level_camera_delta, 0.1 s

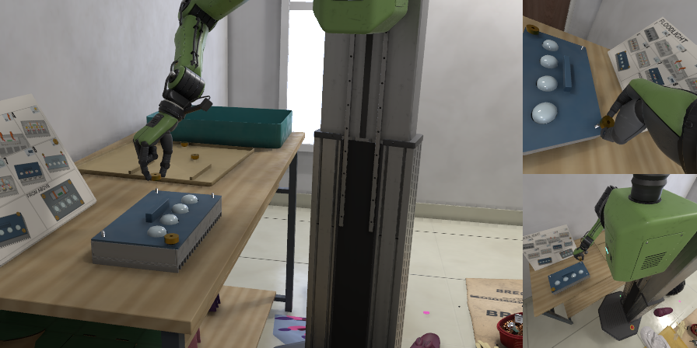R -241 364 1222, 1 100 1, -75 2 -66, 11, tips 14 30 125, 15 66 126, 7 45 62, -10 43 56. Base. Camera 461, 0 28 96, 100 -2 0

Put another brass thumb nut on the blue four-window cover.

R501504497500500501489t502509498i501491498m500500500r500500500
